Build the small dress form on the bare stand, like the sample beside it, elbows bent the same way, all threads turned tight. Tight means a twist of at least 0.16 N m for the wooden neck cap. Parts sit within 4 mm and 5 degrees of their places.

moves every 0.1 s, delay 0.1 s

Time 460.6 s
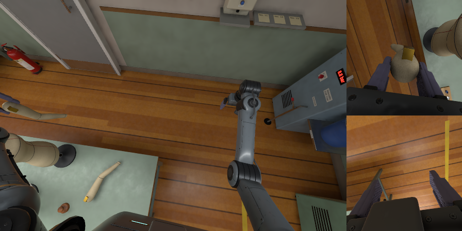C569 R586679332500600499598500481094e567634244 L310641315525597495443510418049e369588266

L465485471500511507500e483473484
L469487472500509506500e487480485
L472490474501507505500
L477495476501505503500
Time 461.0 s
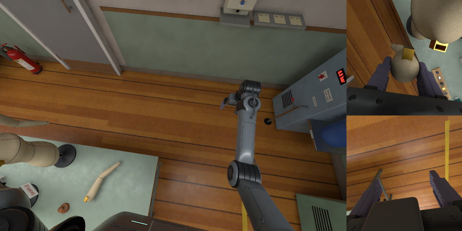C569 R586679331500600499598500481094e567634244 L296635302514599492430504429049e362577258

L482497478
L487499483499501501500
L491499489
L496500495500500500500
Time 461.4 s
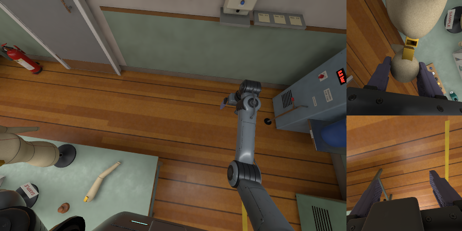C569 R584682335500600499598500481094e565638248 L286637298511599492427503432049e357577258

L499500498
hold
hold
L502502499
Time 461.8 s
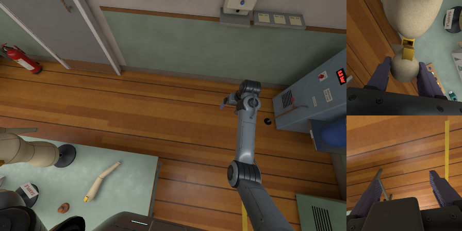C569 R586679332500600499598500481094e567634244 L288634293511599492427503431049e358574253

L503504498500501500500
L503505498
L503506499e500505498
L502507499e500508500
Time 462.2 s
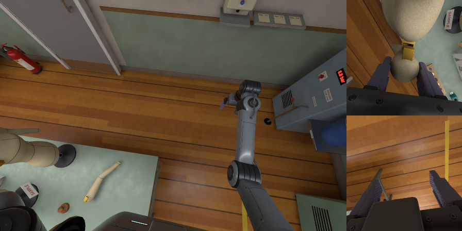C569 R584682335500600499598500481094e565638248 L287639297511599492427503432049e356577257

L501508499e501508499
L500508500e501505500
L500508500
L500509500
